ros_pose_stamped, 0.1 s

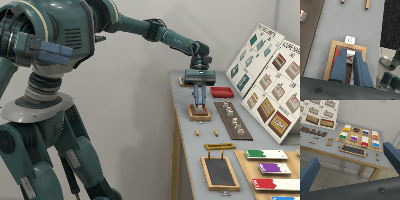R 290 -345 315, 82 52 -24, 57 -72 39, 110. L 467 241 61, 25 -57 -79, -91 -41 0, 13. Base. Camera 930 -1292 554, -38 88 -29, 91 40 3
right_pose: {position: {x: 0.2898, y: -0.3454, z: 0.3151}, orientation: {x: -0.694, y: -0.369, z: -0.616, w: 0.050}}
right_gripper: {position: 0.1100}
left_pose: {position: {x: 0.4670, y: 0.2410, z: 0.0608}, orientation: {x: 0.794, y: -0.513, z: 0.274, w: 0.179}}
left_gripper: {position: 0.0130}
base: {forward: 0.0000, left: 0.0000, turn_left: 0.000}

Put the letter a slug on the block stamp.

left_pose: {position: {x: 0.4676, y: 0.2408, z: 0.0569}, orientation: {x: 0.794, y: -0.513, z: 0.274, w: 0.179}}
left_gripper: {position: 0.0092}
base: {forward: 0.0000, left: 0.0002, turn_left: 0.000}
